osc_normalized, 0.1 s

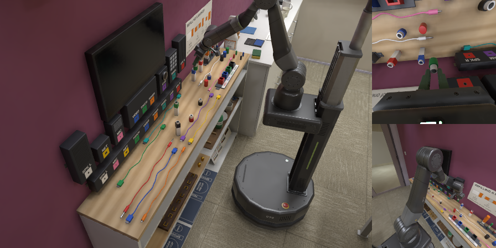R 614 -114 166, 42 -7 -91, 17 99 1, 17. Base. Camera 250 1438 1113, 19 -71 -67, -96 -26 0

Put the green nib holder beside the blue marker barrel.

[-0.006, -0.145, -0.014, 0.000, 0.000, 0.000, 0.73, 0.000, 0.000, 0.000]
